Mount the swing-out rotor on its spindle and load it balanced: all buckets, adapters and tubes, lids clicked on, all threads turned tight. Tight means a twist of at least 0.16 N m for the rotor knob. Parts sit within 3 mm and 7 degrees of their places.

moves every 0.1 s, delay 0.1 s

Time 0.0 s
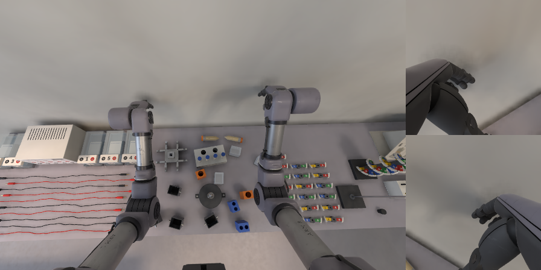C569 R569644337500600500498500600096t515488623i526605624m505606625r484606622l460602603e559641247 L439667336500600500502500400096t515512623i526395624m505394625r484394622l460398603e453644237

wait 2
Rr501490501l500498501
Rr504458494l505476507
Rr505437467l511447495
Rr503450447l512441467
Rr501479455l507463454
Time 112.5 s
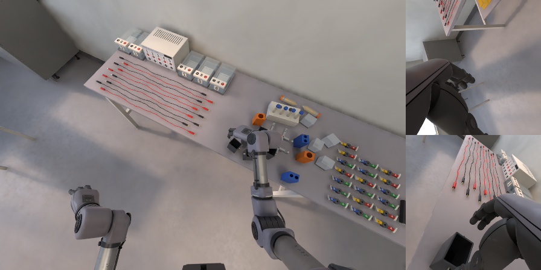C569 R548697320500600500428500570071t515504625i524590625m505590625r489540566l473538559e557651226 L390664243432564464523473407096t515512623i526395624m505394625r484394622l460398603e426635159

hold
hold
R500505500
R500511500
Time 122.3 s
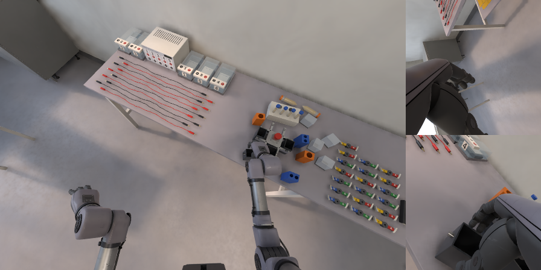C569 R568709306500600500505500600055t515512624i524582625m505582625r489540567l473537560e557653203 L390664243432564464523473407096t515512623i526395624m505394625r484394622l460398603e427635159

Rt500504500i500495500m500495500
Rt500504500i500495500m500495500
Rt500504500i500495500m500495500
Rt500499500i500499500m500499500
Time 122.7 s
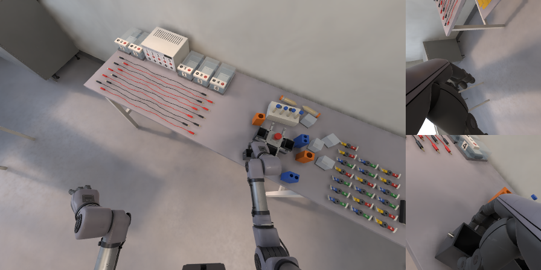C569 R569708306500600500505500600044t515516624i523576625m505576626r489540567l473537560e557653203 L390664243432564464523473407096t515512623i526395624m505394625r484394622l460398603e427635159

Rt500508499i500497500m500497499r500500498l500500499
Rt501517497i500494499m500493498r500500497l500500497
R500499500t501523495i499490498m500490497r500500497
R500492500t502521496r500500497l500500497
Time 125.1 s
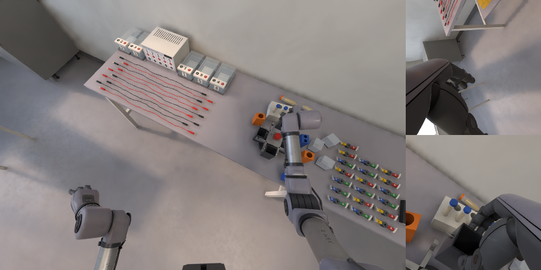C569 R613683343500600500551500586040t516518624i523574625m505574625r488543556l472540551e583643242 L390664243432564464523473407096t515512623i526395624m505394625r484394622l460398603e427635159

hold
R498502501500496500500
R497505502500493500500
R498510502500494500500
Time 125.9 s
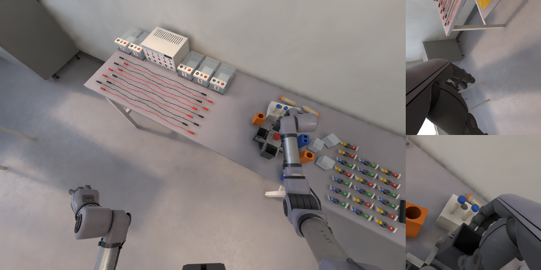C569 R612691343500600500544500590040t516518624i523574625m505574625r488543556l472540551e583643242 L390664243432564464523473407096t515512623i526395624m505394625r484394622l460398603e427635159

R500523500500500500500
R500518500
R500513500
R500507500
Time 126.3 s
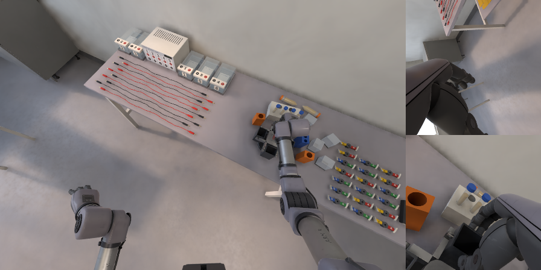C569 R612702343500600499544501590040t516518624i523574625m505574625r488543556l472540551e580643244 L390664243432564464523473407096t515512623i526395624m505394625r484394622l460398603e427635159

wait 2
R500500500t501517497i499491499m500492498
Rt500506499i500497499m500497499
Rt500499500i500501500m500501500
hold
Ri500501500m500501500
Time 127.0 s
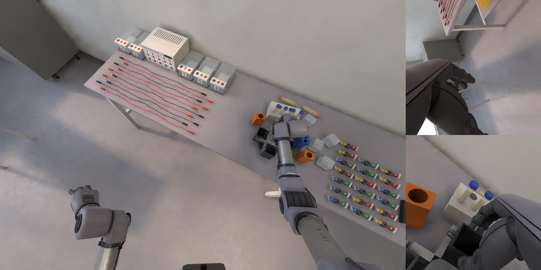C569 R612703343500600500544500590043t515517624i523575625m505575626r488543556l472540551e580643244 L390664243432564464523473407096t515512623i526395624m505394625r484394622l460398603e427635159

Rt500499500i500501500m500501500
Rt500497500i500503500m500503500
Rt500495500i500505500m500505500r500499503l500499502
Rt500497500r500499505l500499504
Ri500502500r500499505l500499505
R500499499r500499505l500499505
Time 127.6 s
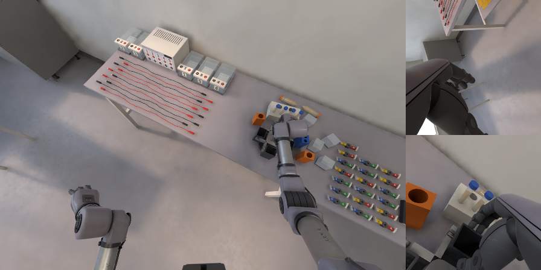C569 R612703344500600500544500590051t515514624i524580626m505580626r488542559l473539553e580643244 L390664243432564464523473407096t515512623i526395624m505394625r484394622l460398603e427635159

R501494499r500499505l500499504
R506488497500499500500t500497500i500501500m500501500r500499504l500499503
R520485490500496500500t500495500i500504500m500504500
R536487482500492500500t500494500i501506500m500506500l500500501
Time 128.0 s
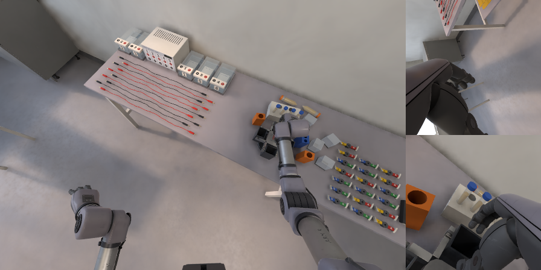C569 R612701343500600500544500590053t515512624i524581626m505581626r489540565l473538558e581643243 L390664243432564464523473407096t515512623i526395624m505394625r484394622l460398603e427635159

R549490476500490500500
R554492473500489500500t500498500
R552494474501489500500
R546495477501490500500
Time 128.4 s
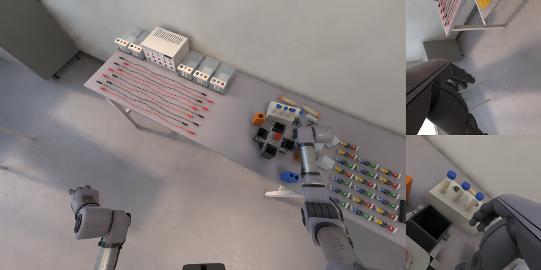C569 R630697334500600500532500595065t515507624i524587626m505587626r489540566l473538559e598640234 L390664243432564464523473407096t515512623i526395624m505394625r484394622l460398603e426635159

R534497483500493500500
R521498490500496500500
R509499496
hold
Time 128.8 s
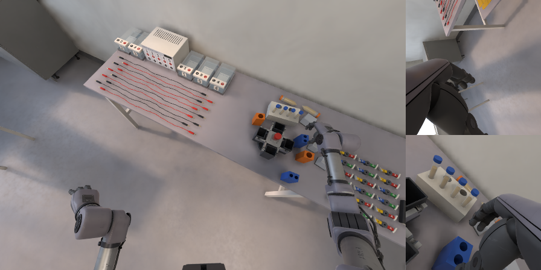C569 R645695327500600500522500598065t515507624i524587626m505587626r489540566l473538559e610633228 L390664243432564464523473407096t515512623i526395624m505394625r484394622l460398603e426635159

hold
hold
R499506500
R499512499
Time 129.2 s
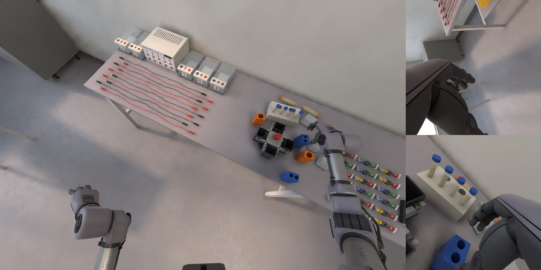C569 R646695326500600500521500598065t515507624i524587626m505587626r489540566l473538559e611633228 L390664243432564464523473407096t515512623i526395624m505394625r484394622l460398603e426635159

R499520499
R500524499500499500500
R500522500
R500516500t500502500i500499500m500498500
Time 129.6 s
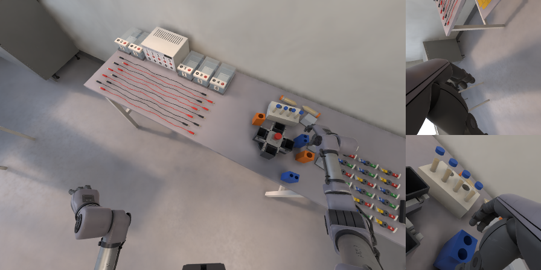C569 R645702326500600500521500598065t515507624i524587626m505587626r489540566l473538559e608635230 L390664243432564464523473407096t515512623i526395624m505394625r484394622l460398603e427635159

R500508500t500505500i500496500m500495500
Rt500505500
Rt500505500i500495500m500495500
Rt500504500i500495500m500495500
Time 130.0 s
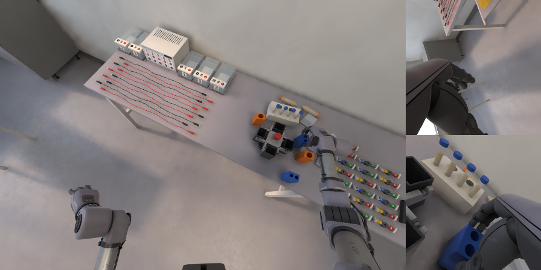C569 R645707326500600500520500598057t515511624i524584626m505583626r489540566l473538559e606635232 L390664243432564464523473407096t515512623i526395624m505394625r484394622l460398603e427635159

Rt500504500i500495500m500495500
Rt500504500i500495500m500494500
Rt500504500i500495500m500498500
Rt500502500i500499500
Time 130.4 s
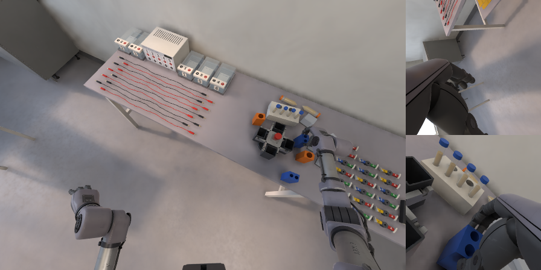C569 R645706326500600500521500598048t515514625i523578626m505577626r489540566l473538559e606635232 L390664243432564464523473407096t515512623i526395624m505394625r484394622l460398603e427635159

Rt500509499i500497500m500496499r500500499l500500499
Rt501516498i500494499m500492498r500500497l500500497
Rt501518497i499492498m500491497
R500498500t501519497i499490498m500490497r500500497l500500498
R500491500r500500497l500500498
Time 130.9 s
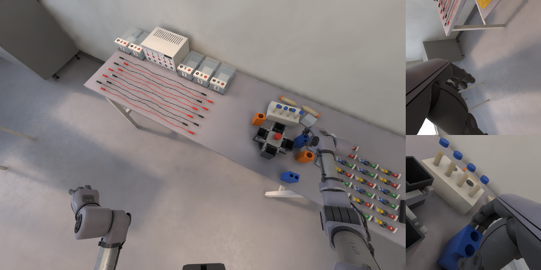C569 R645707326500600500521500598046t515516624i523577625m505577625r489540563l473538556e606635232 L390664243432564464523473407096t515512623i526395624m505394625r484394622l460398603e427635159

R499481500500501500500l500500498
R496464498500502500500r500500497l500500498
R490448496500503500500
R480441493500506500500r500501497l500501498
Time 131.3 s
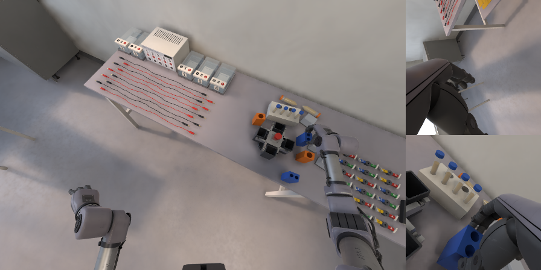C569 R644696325500600500522500597046t515516624i523576625m505576625r489540559l473538554e610634228 L390664243432564464523473407096t515512623i526395624m505394625r484394622l460398603e427635159

R470440490500509500500
R461446486499511500500
R457454484499513500500t502519497r500501499l500501498
R460483486500512501500
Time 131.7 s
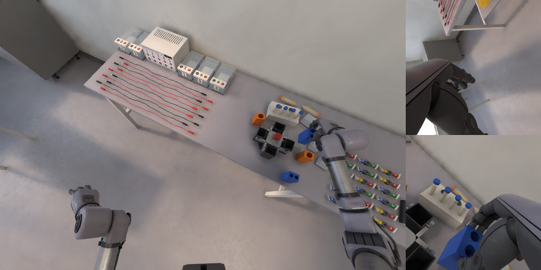C569 R631672321501600500535499594046t515516624i523576625m505576625r488541557l473539552e616631217 L390664243432564464523473407096t515512623i526395624m505394625r484394622l460398603e426635159

R467513489500510501500
R479527493499506501500
R491524497
R500512500
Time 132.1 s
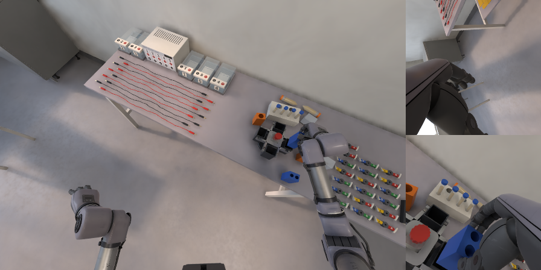C569 R619677317500600500546500589046t515515625i523576625m505576625r488542556l472540551e606639214 L390664243431563464523473407096t515512623i526395624m505394625r484394622l460398603e427635159

R501504500
hold
R500500500
R500501500
R500504500
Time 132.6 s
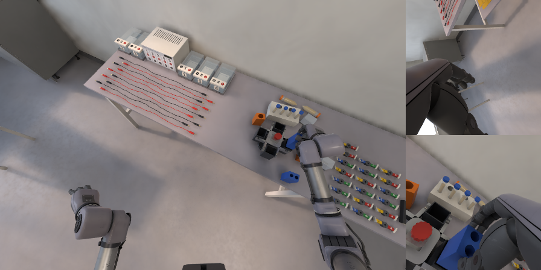C569 R620679317500600500546500589046t515515625i523576625m505576625r488542556l472540551e604640213 L390664243432564464523473407096t515512623i526395624m505394625r484394622l460398603e427635159

R500507501499499500500
R500511501
R499515500
R499524499
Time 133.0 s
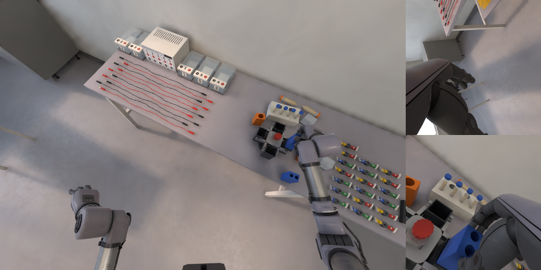C569 R620682317500600499545501589046t515516625i523576625m505576625r488542556l472540551e602641214 L390664243432564464523473407096t515512623i526395624m505394625r484394622l460398603e427635159

R500531499500501500500
R500533499
R499530499
R499524499
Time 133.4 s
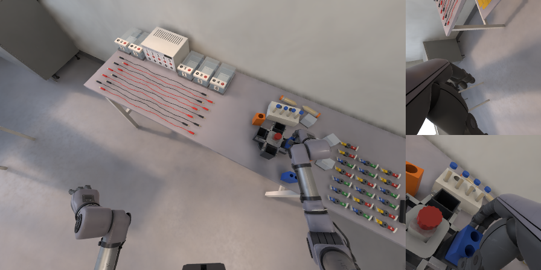C569 R619695316500600499546501589046t515516625i523577625m505576625r488542556l472540551e597644214 L390664243432564464523473407096t515512623i526395624m505394625r484394622l460398603e427635159

R500515500
R500508500
hold
R499501500500501500500
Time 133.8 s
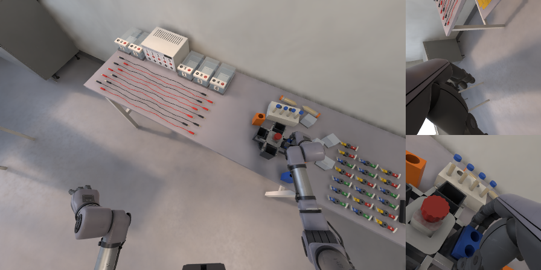C569 R619700317500600499546501589046t515515625i523576625m505576625r488542556l472540551e594645215 L390664243432564464523473407096t515512623i526395624m505394625r484394622l460398603e427635159

hold
hold
Rt502514498i499493499m500493499r500501500
Rt501505500i500498500m500498500r500501500
Rt500499500i500501500m500501500r500499500
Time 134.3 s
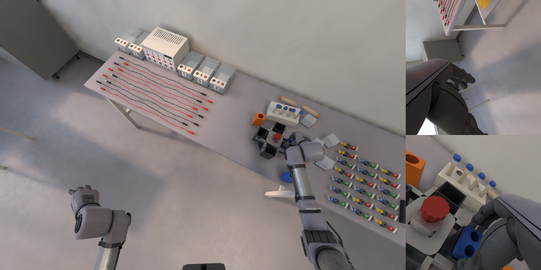C569 R619700317501600499547501588046t515515625i523576625m505576625r488543556l472540551e594646215 L390664243432564464523473407096t515512623i526395624m505394625r484394622l460398603e426635159

Rr500499500
Ri500501500m500501500
Rt500499500i500501500m500501500
Rt500497500i500503500m500503500
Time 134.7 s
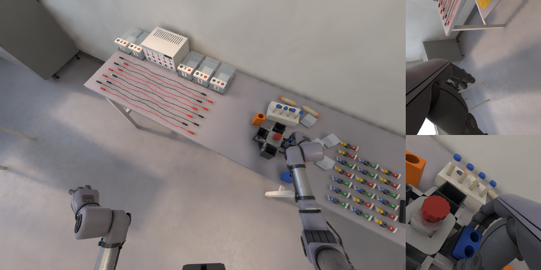C569 R619700317500600499547501588049t515513625i523578625m505578625r488542556l472540551e594646215 L390664243432564464523473407096t515512623i526395624m505394625r484394622l460398603e427635159

Rt500496500i501505500m500506500r500499503l500499502
Rt500498500m500505500r500499505l500499504
Ri500502500m500502500r500499505l500499505
R501499500r500499506l500499505
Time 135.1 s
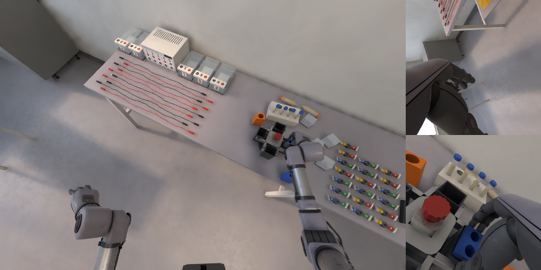C569 R619700317500600499547501588058t515510625i524583625m505583625r489541560l473539554e594646215 L390664243432564464523473407096t515512623i526395624m505394625r484394622l460398603e427635159

R503492499l500499504
R508486496500499500500r500500503l500499503
R524487487500497500500l500500502
R540492478501496500500t500501499i500498500m500499500r500500501
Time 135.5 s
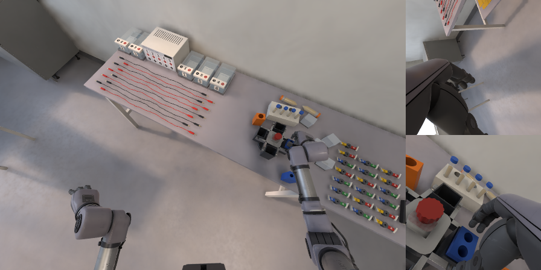C569 R621697315500600499546501589057t515510625i524583625m505583625r489540565l473537559e596644214 L390664243432564464523473407096t515512623i526395624m505394625r484394622l460398603e427635159

R550496473501495500500t500502499
R550498473501495500500t500508500i500496500m500496500r500500499l500500499
R538500480500496500500t500501500i500499500m500500501r500500501l500499500
R523500488m500499500r500500501l500500501
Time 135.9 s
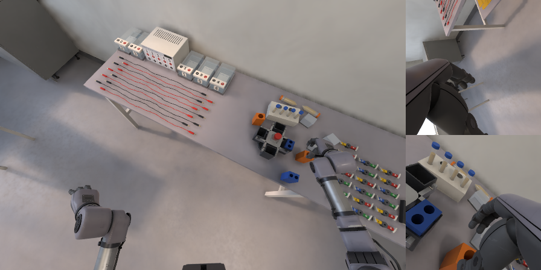C569 R641695305501600500540500592050t515515624i523580625m505580625r489540565l473538559e615632204 L390664243432564464523473407096t515512623i526395624m505394625r484394622l460398603e426635159

R511500495t500498500i500501500r500500501l500500501
R504500498
R500501499500500500500
Rm500501500
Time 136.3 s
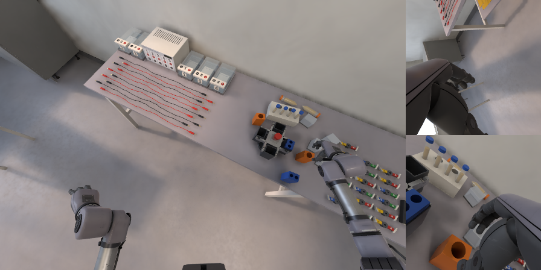C569 R645695303501600500539500592052t515513624i524580625m505580625r489540566l473537560e621627202 L390664243432564464523473407096t515512623i526395624m505394625r484394622l460398603e426635159

R500501500
R500505500
R500511500
R499519500
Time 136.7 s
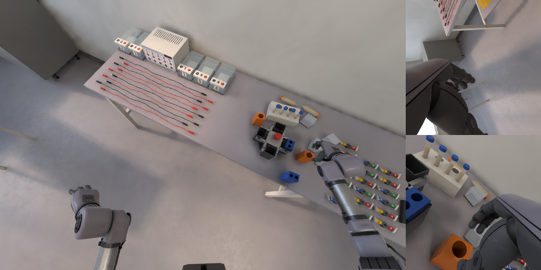C569 R645697302501600500539500592052t515513624i524580625m505581625r489540566l473537560e620627202 L390664243432564464523473407096t515512623i526395624m505394625r484394622l460398603e426635159

R499524501501499500500
R499522501
R500515500t500502500i500498500m500499500
R501508500t500505500i500495500m500495500
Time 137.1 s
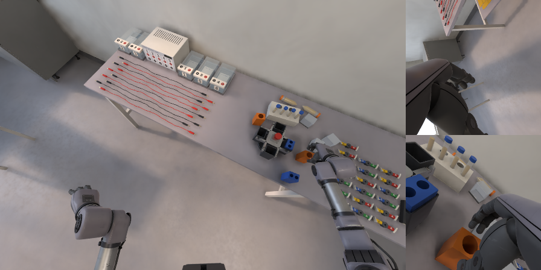C569 R645705303500600501538499593052t515513624i524580625m505581625r489540566l473537560e615633204 L390664243432564464523473407096t515512623i526395624m505394625r484394622l460398603e427635159

R500503500
Rt500504500i500495500m500496500
Rt500504500i500495500m500496500
Ri500496500m500496500
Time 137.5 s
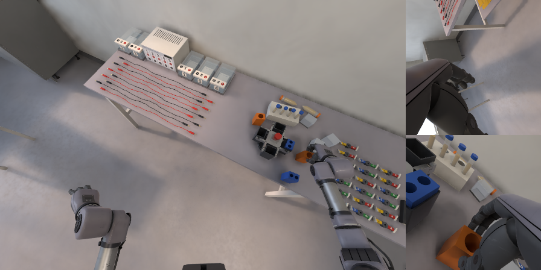C569 R645707303500600501538499593042t515518624i523574625m505576625r489540566l473537560e613634205 L390664243432564464523473407096t515512623i526395624m505394625r484394622l460398603e427635159

Rt500504500i500496500m500496500
Rt500504500i500501500m500496500
Rt500499500i500501500m500496500
Rt500503500i500497500m500499500
